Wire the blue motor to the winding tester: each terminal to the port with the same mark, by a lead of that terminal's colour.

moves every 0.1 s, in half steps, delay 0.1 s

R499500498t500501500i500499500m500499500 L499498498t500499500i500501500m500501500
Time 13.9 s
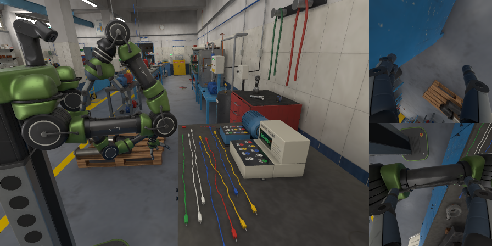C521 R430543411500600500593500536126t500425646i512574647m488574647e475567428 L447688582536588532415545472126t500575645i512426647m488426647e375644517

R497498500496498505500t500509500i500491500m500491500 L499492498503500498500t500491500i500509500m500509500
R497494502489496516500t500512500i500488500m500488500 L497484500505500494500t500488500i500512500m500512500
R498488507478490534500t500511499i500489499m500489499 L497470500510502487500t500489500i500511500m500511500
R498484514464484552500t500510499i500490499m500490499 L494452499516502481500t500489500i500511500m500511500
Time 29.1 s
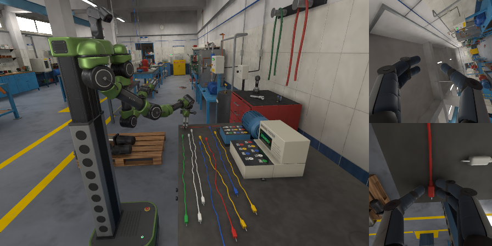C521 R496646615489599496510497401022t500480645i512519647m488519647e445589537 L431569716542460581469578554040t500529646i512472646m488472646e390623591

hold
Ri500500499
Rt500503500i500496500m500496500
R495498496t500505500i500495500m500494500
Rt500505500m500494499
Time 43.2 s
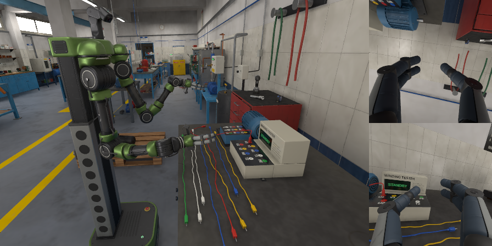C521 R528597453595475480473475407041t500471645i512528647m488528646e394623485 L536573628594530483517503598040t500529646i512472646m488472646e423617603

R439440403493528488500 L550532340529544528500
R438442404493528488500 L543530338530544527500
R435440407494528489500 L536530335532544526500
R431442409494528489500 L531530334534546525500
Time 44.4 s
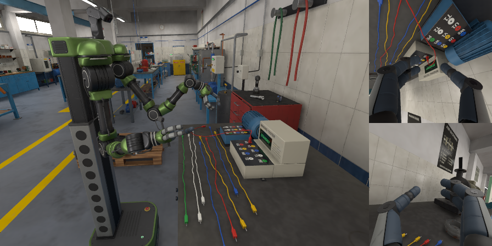C521 R495568410571455446432474432041t500471645i512528647m488528646e392623488 L548589548544580460583481552040t500529646i512472646m488472646e446603577

R408438437487528490500 L482528333536548525500
R406438438487528490500 L478530334535548526500
R406440441488530491500 L475532334536546528500
R405442444488530491500 L471536339534544529500
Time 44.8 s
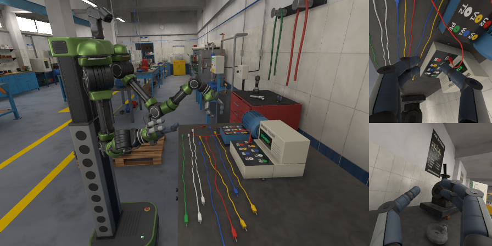C521 R481559399560448439421474445041t500471645i512528647m488528646e393623488 L545595522522592469596486525040t500529646i512472646m488472646e452593563

R411452452490526493500 L470536360532538529500
R423462461492522496500 L471536389526530525500
R442476473495516496500 L477530422519522518500
R461484484498512497500 L482522453514514512500
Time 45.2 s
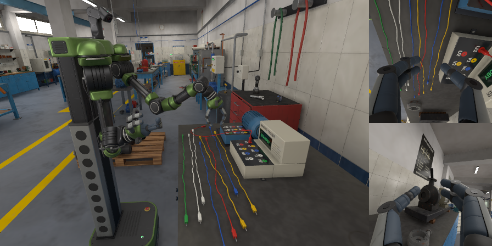C521 R467552390549443434413474458041t500471645i512528647m488528646e394623487 L541601500502599483600499504040t500529646i512472646m488472646e456581551

L489512476
R489494498
L496502498
R496498501
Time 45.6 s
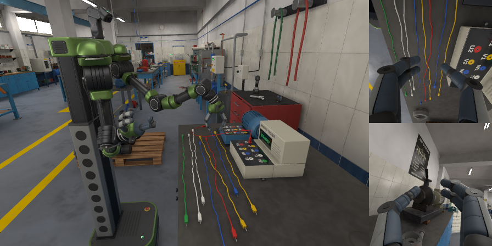C521 R464550389546442433411474461041t500471645i512528647m488528646e394623487 L539604495497599488600502499040t500529646i512472646m488472646e457578548

hold
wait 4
R498498504 L498498504
R499498506 L498498507
hold
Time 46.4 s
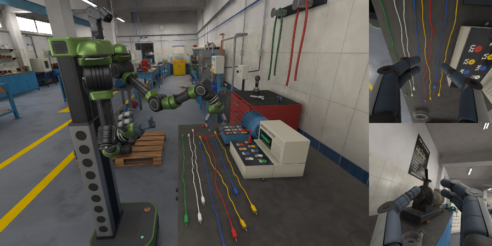C521 R464550389546442433411474462041t500471645i512528647m488528646e394623487 L539604495498599488600502499040t500529646i512472646m488472646e457578548

hold
hold
hold
B500499500
B501495500
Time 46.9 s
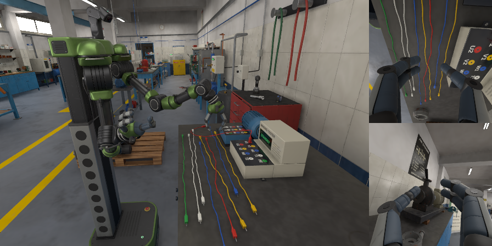C521 R464550389546442433411474462041t500471645i512528647m488528646e394623487 L539604496498599488600502499040t500529646i512472646m488472646e457579548

B503488500
B504479500
L499500496 B506471501
B507465501
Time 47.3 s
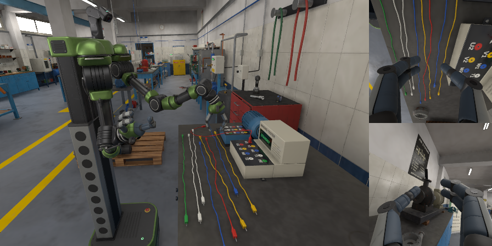C521 R465550386546442433411474462041t500471645i512528647m488528646e395623483 L540604492498599488600502499040t500529646i512472646m488472646e458579544

B509459501
B510453501
B511448501
B511444501
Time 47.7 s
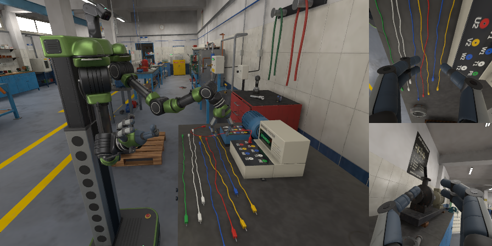C521 R471550365546442433411474461041t500471645i512528647m488528646e401623460 L546604472498599488600502499040t500529646i512472646m488472646e463579521

B512442501
B513440501
B513439501
B512439501
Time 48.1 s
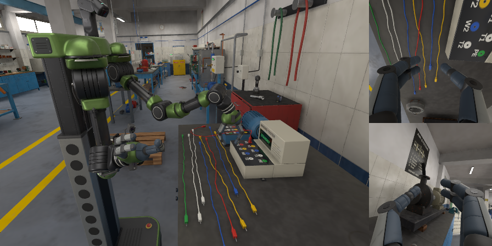C521 R478550340546442433412474461041t500471645i512528647m488528646e408623434 L552604447498599488600502500040t500529646i512472646m488472646e470579496

B512441501
B512444501
B511447501
B510451501
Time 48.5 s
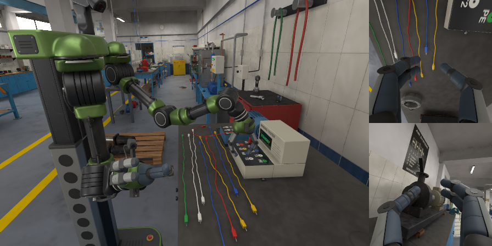C521 R484550318547442433412474461041t500471645i512528647m488528646e412623416 L558604425498599488600502500040t500529646i512472646m488472646e475579478

B509456500
B508463500
B507469501
B505476501
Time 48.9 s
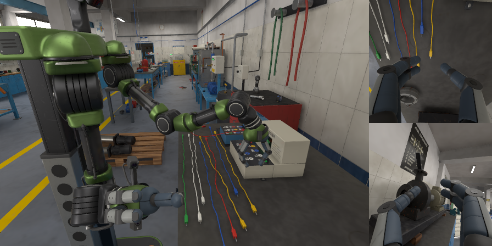C521 R489551297547442433412474461041t500471645i512528647m488528646e418623394 L564604404498599488600502500040t500529646i512472646m488472646e480579456

B503484500
B501492500
hold
R495496506
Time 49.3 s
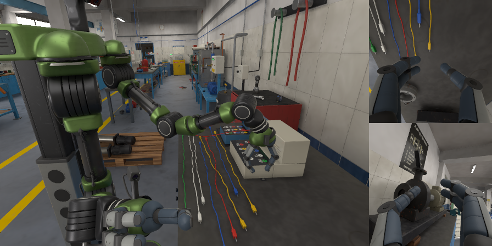C521 R491551291547442433412474460041t500471645i512528647m488528646e419623390 L565604399498599488600502500040t500529646i512472646m488472646e481579451

hold
hold
hold
hold
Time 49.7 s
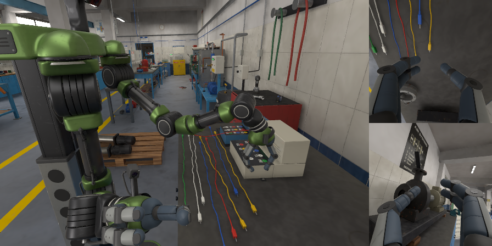C521 R491550292547442433412474460041t500471645i512528647m488528646e419623390 L565604400498599488600502500040t500529646i512472646m488472646e481579451

hold
hold
L495500504
L496516501499500498500
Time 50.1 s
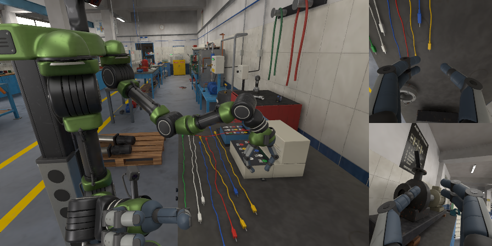C521 R491550292547442433412474460041t500471645i512528647m488528646e419623390 L565604399498599488600502500040t500529646i512472646m488472646e481579451

L495538496498502497500
L491574492496502495500
L489604488495504494500
L486628488496504495500
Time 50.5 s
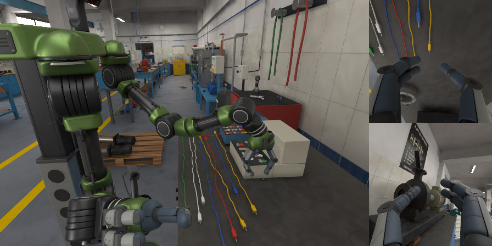C521 R491550292547442433412474460041t500471645i512528647m488528646e419623389 L564611398499599487600501500040t500529646i512472646m488472646e479583452

L487634490498504497500
L490622493500504500500
L492602496502504503500
L496572498504502505500
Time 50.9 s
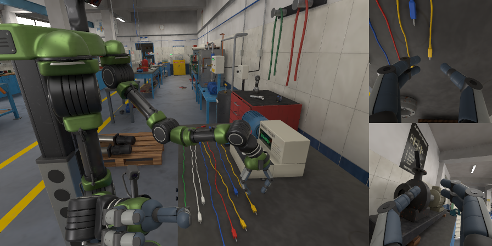C521 R491550292547442433412474460041t500471645i512528647m488528646e419623390 L563631396500599486600500497040t500529646i512472646m488472646e475588454

L496548501
L497524502
L497510502
hold
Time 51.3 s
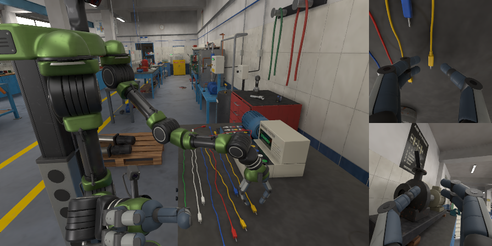C521 R491550292547442433412474460041t500471645i512528647m488528646e419623390 L563640396498599488600502497040t500529646i512472646m488472646e475588453

hold
hold
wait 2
L498510501t500495500i500505500m500505500
L500524503501498502500
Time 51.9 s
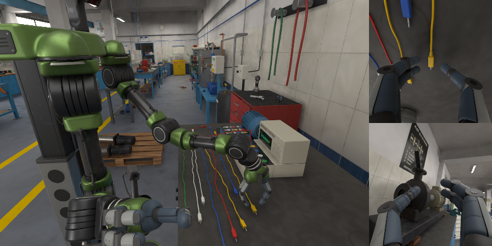C521 R491550292547442433412474460041t500471645i512528647m488528646e419623390 L563640396498599488600502497038t500528646i512473646m488473646e475587453

L498534504t500494500
L498534504t500494500i500505500m500505500
L497524502t500494500
Lt500494500i500504500m500504500
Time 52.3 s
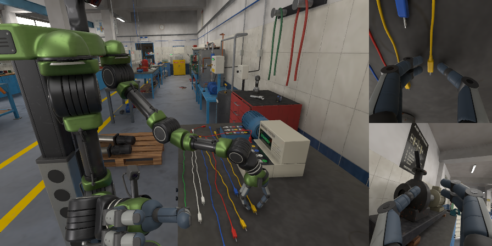C521 R491550292547442433412474460041t500471645i512528647m488528646e419623390 L563646396497599488600503498024t500520646i512479646m488479646e476587453

Lt500495500i500504500m500504500
Lt500495500i500504500m500504500
Lt500495500i500504500m500504500
Lt500495500i500504500m500505500
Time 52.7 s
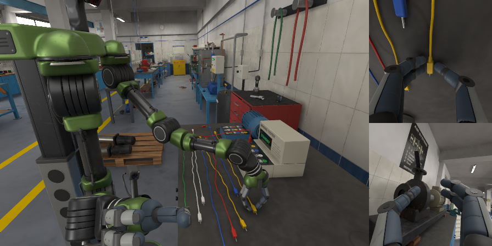C521 R491550292547442433412474460041t500471645i512528647m488528646e419623390 L563646396497599488600502498014t500515646i512483646m488483646e476587453

Lt500495500i500504500
Lt500497500i500505500m500505500
Lt500496498i500503499m500503499
Lt500488494i500508496m500508496
Lt500481490i500514494m500514494
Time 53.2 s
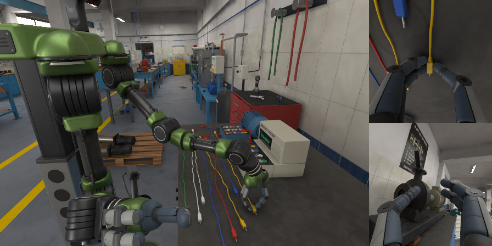C521 R491550292547442433412474460041t500471645i512528647m488528646e419623389 L563646396497599488600503498009t500512646i512486647m488486647e476587453

Lt500480489i500515493m500515493
Lt500481490i500515494
Lt500483491m500515493
hold
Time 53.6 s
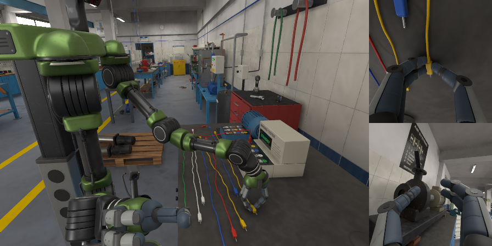C521 R491550292547442433412474460041t500471645i512528647m488528646e419623389 L563646396497599488600503498006t500509644i512486646m488487646e476586453

hold
L500490503497502492500
L498476504494504479500
L497448510493506458500t500485493i500514495m500514494
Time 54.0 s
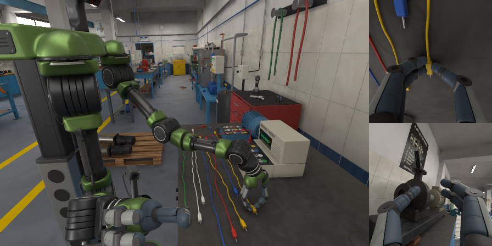C521 R491550292547442433412474460041t500471645i512528647m488528646e419623389 L563646396498599488600501497006t500509644i512486646m488487646e474589454

L494422519490510437500t500489495i500511496m500511496
L492404536495512421500t500487494i500513495m500512495
L495396554501514412500t500485493i500514494m500514494
L500398573511514409500t500483492i500516494m500515494
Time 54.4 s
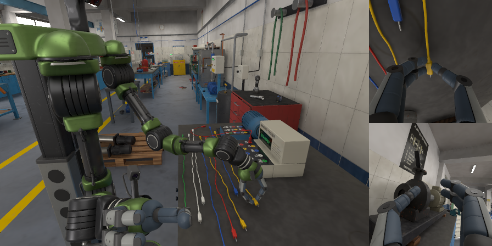C521 R491550292547442433412474460041t500471645i512528647m488528646e419623390 L564634399530594484595468492006t500510644i512486646m488487646e460605462

L505406589521514409500
L509416606534514412500
L512426616545512416500
L515438626553510425500
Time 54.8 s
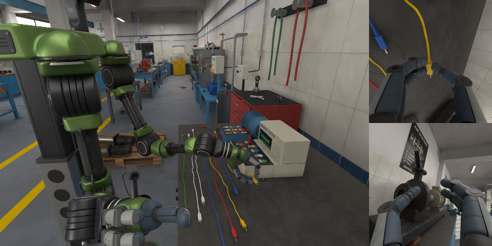C521 R491550292547442433412474460041t500471645i512528647m488528646e419623389 L566619413570571489568430479006t500510644i512486646m488487646e446615474

L516446628560508430500
L517458625563506440500
L518464617563504448500
L517472612564504455500
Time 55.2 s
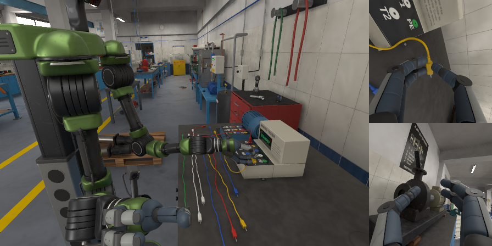C521 R491550292547442433412474460041t500471645i512528647m488528646e419623389 L569610433591541504538421453006t500510644i512486646m488487646e438619483

L519480618570504463500t500487494i500513495m500513495
L521488622574502469500t500489496i500511496m500511496
L522498619575502476500
L523506610572502483500
